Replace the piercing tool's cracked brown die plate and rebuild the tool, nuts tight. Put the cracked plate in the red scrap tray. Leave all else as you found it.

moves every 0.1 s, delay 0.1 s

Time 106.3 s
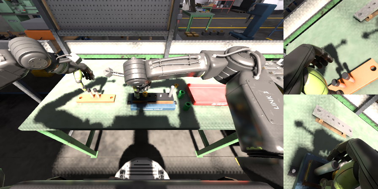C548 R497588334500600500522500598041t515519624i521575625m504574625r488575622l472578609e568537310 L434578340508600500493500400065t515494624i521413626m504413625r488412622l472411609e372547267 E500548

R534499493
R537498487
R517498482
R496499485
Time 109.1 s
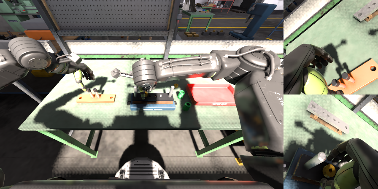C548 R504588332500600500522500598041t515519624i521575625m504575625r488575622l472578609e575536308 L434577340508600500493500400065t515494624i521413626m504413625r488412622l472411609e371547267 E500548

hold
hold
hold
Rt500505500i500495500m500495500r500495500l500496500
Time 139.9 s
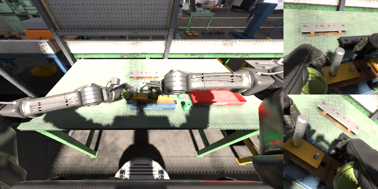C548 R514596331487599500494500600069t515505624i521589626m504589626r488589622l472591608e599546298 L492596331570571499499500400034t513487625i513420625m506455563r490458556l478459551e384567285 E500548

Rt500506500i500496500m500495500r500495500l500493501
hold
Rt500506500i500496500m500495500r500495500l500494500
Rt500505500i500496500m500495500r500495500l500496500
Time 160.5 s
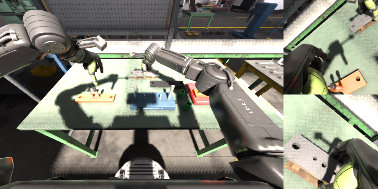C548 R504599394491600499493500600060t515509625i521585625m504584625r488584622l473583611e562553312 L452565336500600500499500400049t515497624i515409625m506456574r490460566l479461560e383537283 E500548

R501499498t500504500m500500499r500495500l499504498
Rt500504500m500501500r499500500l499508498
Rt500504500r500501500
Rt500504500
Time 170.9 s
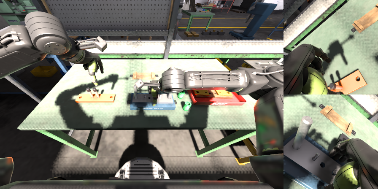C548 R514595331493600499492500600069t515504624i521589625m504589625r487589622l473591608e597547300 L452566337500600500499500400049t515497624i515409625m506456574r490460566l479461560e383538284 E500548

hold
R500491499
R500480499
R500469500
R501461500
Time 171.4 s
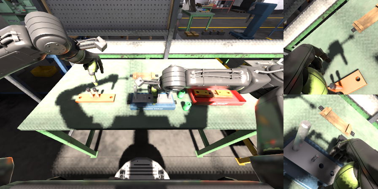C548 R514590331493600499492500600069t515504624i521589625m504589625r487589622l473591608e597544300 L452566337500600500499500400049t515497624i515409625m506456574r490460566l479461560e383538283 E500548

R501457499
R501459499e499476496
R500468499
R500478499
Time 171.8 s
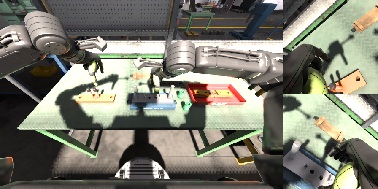C548 R514573331493600499492500600069t515504624i521589625m504589625r487589622l473591608e596534298 L452566337500600500499500400049t515497624i515409625m506456574r490460566l479461560e383538284 E500548

R501488500
hold
R501499499
hold
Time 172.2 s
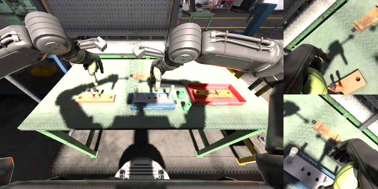C548 R514569331493600499492501600069t515504624i521589625m504589625r487589622l473591608e596533298 L452566337500600500499500400049t515497624i515409625m506456574r490460566l479461560e383538284 E500548

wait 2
Ri500501500m500499500
Rt500496501i498505501m500487496r500493499l500498501
Rt500490501i496511500m501466481r500472490l502481502
Rt500486499i495513498m502460463r502454467l506455490
Rt500488498i496510498m502470460r503461453l507450464
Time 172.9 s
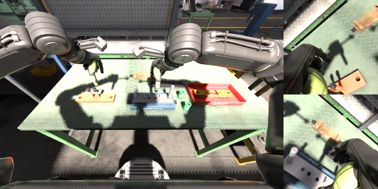C548 R514569331493600499492500600068t515497625i518598626m504563613r487569616l474578611e596533298 L452566337500600500499500400049t515497624i515409625m506456574r490460566l479461560e383538283 E500548

Ri498506498m501488473r502482460l504471451
Rr501497477l500493464
Rm500499494r500500492l500502486
Rm500500495r500500497l501500498
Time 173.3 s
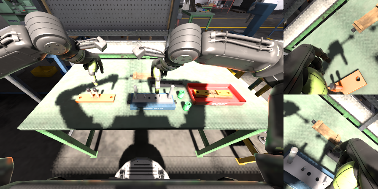C548 R514569331493600499492500600071t515488623i515605624m506544579r490540569l478538562e596533298 L452566337500600500499500400049t515497624i515409625m506456574r490460566l479461560e383538284 E500548

Rr500500498l501500498
Rl500500499 Lt500501500i500499500
Lt500505500i500494500
Rl500501499 Lt500511500i500489500
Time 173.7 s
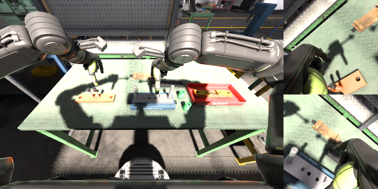C548 R514569331493600499492500600072t515488623i515606623m506544574r490540566l479538561e596533298 L452566337500600500499500400051t515498624i515408625m506456574r490460566l479461560e383538284 E500548

Lt500513499i500487498
Lt500510498
Lt500505499
hold
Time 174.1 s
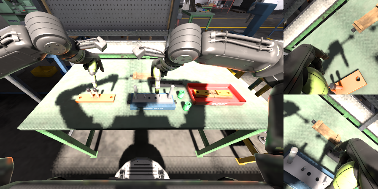C548 R514569331493600499492500600072t515488623i515606623m506544574r490540566l479539560e596533298 L452566337500600500499500400069t515512623i515399625m506456574r490460566l479461560e383538284 E500548

hold
hold
R512499501t500503501i499494502
R525499503500501500500t500512501i499481497
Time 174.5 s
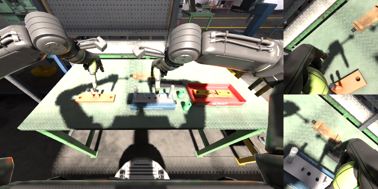C548 R516569331493600499492500600071t515488623i515604624m506544574r490540566l479539560e598534297 L452566337500600500499500400070t515512623i515399625m506456574r490460566l479461560e383538283 E500548

R539499504i500483497
R548499506500501501500t500511500i500487492
R552500506500502501500t501509496i501492489
R553500506t500511489i500496492
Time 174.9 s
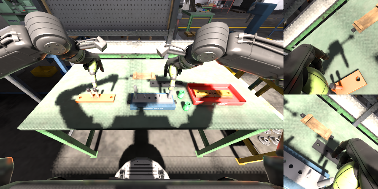C548 R535569334492600499494500600045t515503624i515583617m506544574r490540566l479539560e612539286 L452566337500600500499500400070t515512623i515399625m506456574r490460566l479461560e383538283 E500548

R553501507500501500500t501512484i501497493e531510463
R553502507500502500500t500510493i500496498e527509463
R551505506t500513501i502485493m501500498r500500498l500500498e523512465
R551509506500502500500t500500498i500499498m501500500r500500501l501500500e519511466
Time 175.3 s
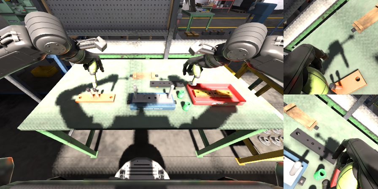C548 R558570337491600499496501600026t516518613i516575609m506544574r490540565l479539559e624544270 L452566337500600500499500400070t515512623i515399625m506456574r490460566l479461560e383538284 E500548

R551511507t500505495i501496498m500500499r500500499l500500499
R551512506500501500500t500495494i499508501m500500501r500500501l500500501
R550513506500502500500
R550512506i499505500m500500501
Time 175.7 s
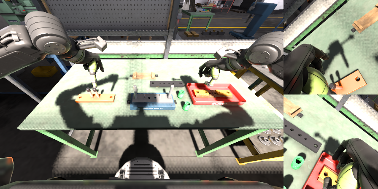C548 R580576340490600499498501600028t516517608i516577608m506544574r490540566l479539559e629548256 L452565337500600500499500400070t515512623i515399625m506456574r490460566l479461560e382538284 E500548

R550512506501501500500
R550512506501502500500
R550513506500502500500
R549513506
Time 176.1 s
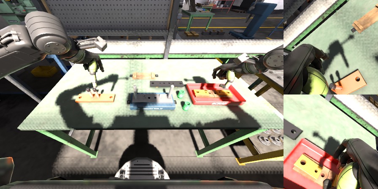C548 R602582343490599500501500600031t516515607i516579608m506544574r490540566l479539560e631550248 L452565337500600500499500400070t515512623i515399625m506456574r490460566l479461560e382538284 E500548

R549514506500501500500
R544516505500502500500
R531518503
R517517501
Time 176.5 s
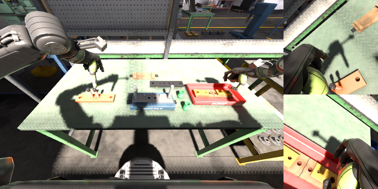C548 R621589345489599500503501600031t516515607i516579608m506544574r490540566l479539560e631552246 L452565337500600500499500400070t515512623i515399625m506456574r490460566l479461560e382538284 E500548

R507510500
hold
hold
hold
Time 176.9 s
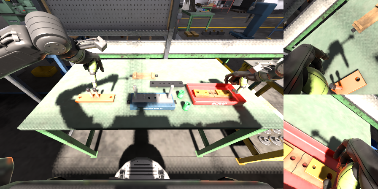C548 R623592346489599500503500600031t516515607i516579608m506544574r490540566l479539560e631552246 L452565337500600500499500400070t515512623i515399625m506456574r490460566l479461560e382538284 E500548

hold
hold
R497498499
hold
R498498499
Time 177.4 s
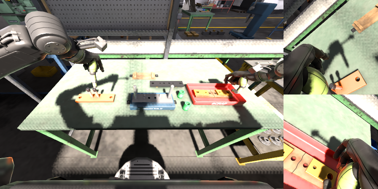C548 R622592345489599500503500600031t516515607i516579608m506544574r490540566l479539560e631552246 L452565337500600500499500400070t515512623i515399625m506456574r490460566l479461560e382538284 E500548

hold
hold
R498509500501503500500
R498520500501506500500
R498523499500505499500
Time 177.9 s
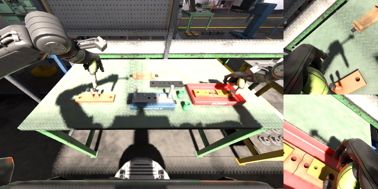C548 R622597346489599501507500600031t516515607i516579608m506544574r490540566l479539560e632553246 L452565337500600500499500400070t515512623i515399625m506456574r490460566l479461560e382538284 E500548

R499520499
R499511499
R499503499
hold
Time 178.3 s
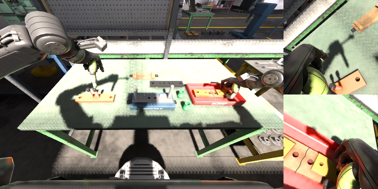C548 R622603346490599501509500600031t516515607i516579608m506544574r490540566l479539560e632553245 L452565337500600500499500400070t515512623i515399625m506456574r490460566l479461560e382538284 E500548

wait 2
R499500500
R499501500
R500502500
R500503499
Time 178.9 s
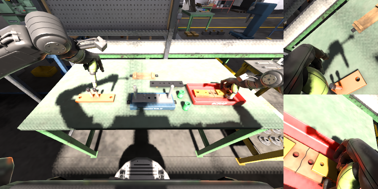C548 R622603346490599501509500600031t516515607i516579608m506544574r490540566l479539560e632553246 L452565337500600500499500400070t515512623i515399625m506456574r490460566l479461560e382538284 E500548

R499503499
R499502499
R499502499
R499499499
hold
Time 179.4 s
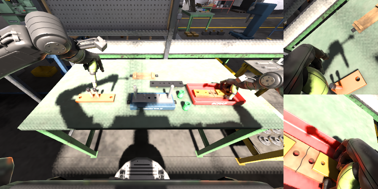C548 R622605346490599501509500600030t516516607i516579608m506544574r490540566l479539560e632554246 L452565337500600500499500400070t515512623i515399625m506456574r490460566l479461560e383538284 E500548

hold
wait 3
Rt501503500i501495500
Rt501504499
hold
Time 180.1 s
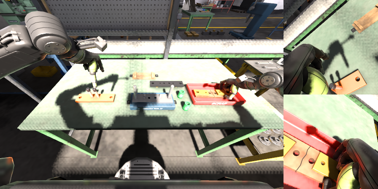C548 R622605346490599501509500600027t516518607i516575608m506544574r490540566l479539560e632554246 L452565337500600500499500400070t515512623i515399625m506456574r490460566l479461560e382538284 E500548

Rt500505500i500495500
Rt500504500i500495500
Rt500501500i501495500
Rt500501499i500498499
Rt500505498i501495497m500500497r500500497l500500498
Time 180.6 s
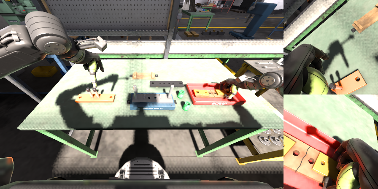C548 R622605346490599501509500600023t516520607i517571608m506544574r490540566l479539560e632554246 L452565337500600500499500400070t515512623i515399625m506456574r490460566l479461560e382538284 E500548

R499500499t500508498i501492497l501500497
Rm500500497r500500497
R499500499t501509498i502491497m500500497r500500497l501501497
Rm500500497r500500497
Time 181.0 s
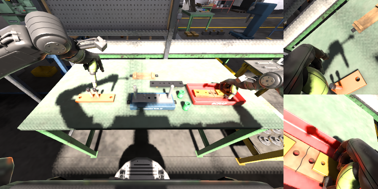C548 R622605346490599501509500600021t516521606i517571607m506544570r490540562l479539556e632554246 L452565337500600500499500400070t515512623i515399625m506456574r490460566l479461560e382538284 E500548

Ri501491497m500500497r500500497l500500498
Rm500500497r500500497l500500498
hold
Rm500500497r500501498l500501498
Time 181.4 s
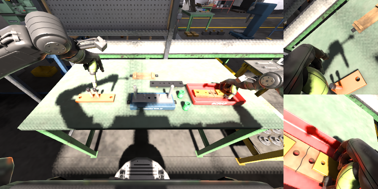C548 R622605346490599501509500600021t517521606i517571607m506544566r490540559l479540553e632554246 L452565337500600500499500400070t515512623i515399625m506456574r490460566l479461560e382538284 E500548

hold
hold
R500495499m500501498r499501499l500501499
R500488499
R499474500
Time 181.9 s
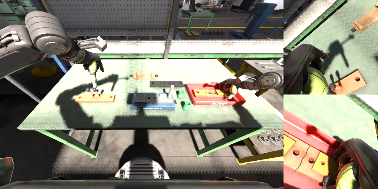C548 R622603346490599501509500600022t517521607i517571608m506545563r490542557l478541552e631553246 L452565337500600500499500400070t515512623i515399625m506456574r490460566l479461560e382538284 E500548

R495463500r500501499
R482459502
R467464505500499500500
R454477507
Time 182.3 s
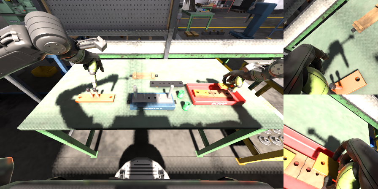C548 R615588347490599501508500600022t517521607i517571608m506545563r490542556l478542551e631552249 L452565337500600500499500400070t515512623i515399625m506456574r490460566l479461560e382538284 E500548

R446491507
R444497507501499500500
R444498507e493499525
R444498507500499501500e491498529
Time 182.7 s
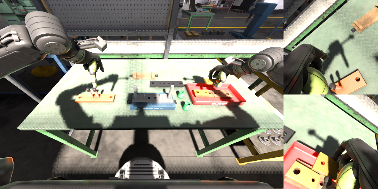C548 R592587351490599501507499600022t517521607i517571608m506545563r490542556l478542551e629552258 L452566337500600500499500400070t515512623i515399625m506456574r490460566l479461560e382538284 E500548

R444498508e487499534
R444498508e483499534
R444497507e481498536
R444497506500499500500e478497536
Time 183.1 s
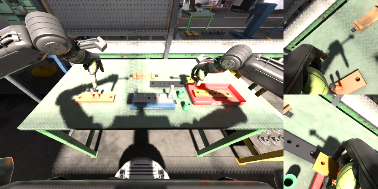C548 R568586355489599501507500600022t517521607i517571608m506545563r490542556l478542551e622551273 L452565337500600500499500400070t515512623i515399625m506456574r490460566l479461560e382538283 E500548

R444498507
R445498507
R444498507
R445498507501499500500
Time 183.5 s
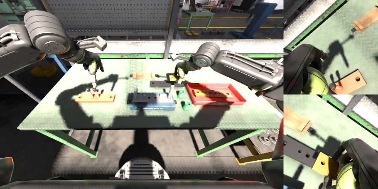C548 R543586358490599500506500600022t517521607i517571608m506545563r490542556l478542551e609551289 L452565337500600500499500400070t515512623i515399625m506456574r490460566l479461560e383537283 E500548

R445498507e463496531
R445498507e460495529
R445498507e456495527
R445498507
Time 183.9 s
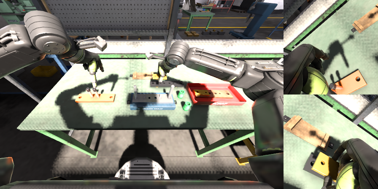C548 R519586362490599501505500600022t517521607i517571608m506545563r490542556l478542551e592548303 L452565337500600500499500400070t515512623i515399625m506456574r490460566l479461560e383537283 E500548

R446499506500499500500
R448502506
R452510506501499501500
R465524504e468510508
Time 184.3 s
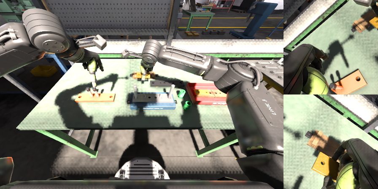C548 R496588366490599500504500600022t517521607i517571608m506545563r490542556l478542551e572549311 L452565337500600500499500400070t515512623i515399625m506456574r490460566l479461560e383537283 E500548

R480536501
R493535500
R499528499
R501513499
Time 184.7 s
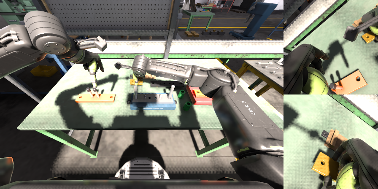C548 R491603366489599501504500600022t517521607i517571608m506545563r490542556l478542551e567557311 L452565337500600500499500400070t515512623i515399625m506456574r490460566l479461560e383537283 E500548

hold
R501498499
hold
hold
hold
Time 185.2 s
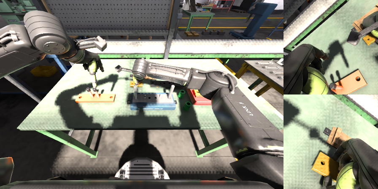C548 R491604366489599501504499600022t517521607i517571608m506545563r490542556l478542551e567558311 L452565337500600500499500400070t515512623i515399625m506456574r490460566l479461560e383537283 E500548

R502498499
R503498499
R503498499
hold
hold
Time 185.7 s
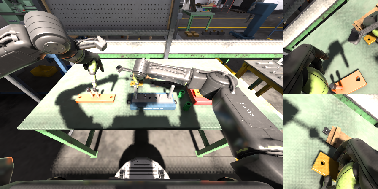C548 R491604366489599501504499600022t517521607i517571608m506545563r490542556l478542551e567558311 L452565337500600500499500400070t515512623i515399625m506456574r490460566l479461560e383537283 E500548

hold
R501500498
R501502498
R501504499
R501504499
